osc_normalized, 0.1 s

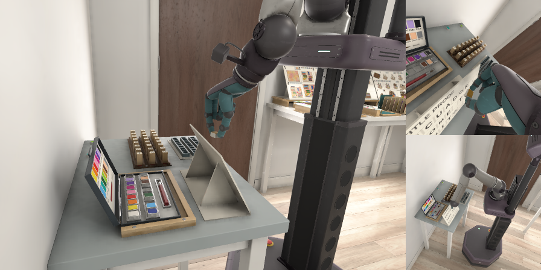R 435 33 144, 4 -2 -100, 8 -100 2, 8, tips 15 30 124, 15 61 126, 7 43 72, -10 41 64, -21 39 58. Base. Camera 774 505 300, -52 -81 -28, -85 53 5

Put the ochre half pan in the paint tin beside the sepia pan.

[0.100, -0.019, 0.008, -0.001, -0.013, 0.185, 0.89, 0.000, 0.000, 0.000, 0.000, 0.000, 0.000, 0.000, 0.000, 0.000, 0.000, 0.000, 0.000, 0.000, 0.000, 0.000, 0.000, 0.000, 0.000]
